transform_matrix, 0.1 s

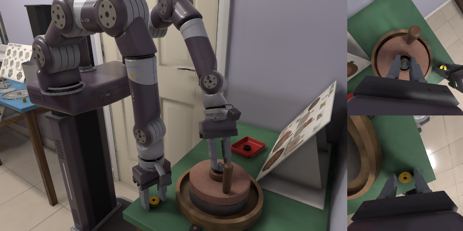R 400 -216 17, 0 0 -100, -38 -92 0, 46. L 554 -106 125, 28 -33 -90, -77 -63 -1, 27. Base. Camera 717 -644 515, -46 79 -41, 87 49 -1
right matrix: 0.924 -0.383 -0.001 0.400 -0.383 -0.924 0.001 -0.216 -0.001 -0.001 -1.000 0.017; gripper: 0.046
left matrix: 0.569 -0.775 0.276 0.554 -0.701 -0.632 -0.330 -0.106 0.431 -0.006 -0.903 0.125; gripper: 0.027
base: 0.000 0.000 0.000

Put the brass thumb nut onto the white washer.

right matrix: 0.924 -0.383 0.000 0.400 -0.383 -0.924 0.001 -0.216 -0.001 -0.001 -1.000 0.017; gripper: 0.006
left matrix: 0.569 -0.775 0.276 0.554 -0.701 -0.632 -0.330 -0.106 0.430 -0.006 -0.903 0.124; gripper: 0.017
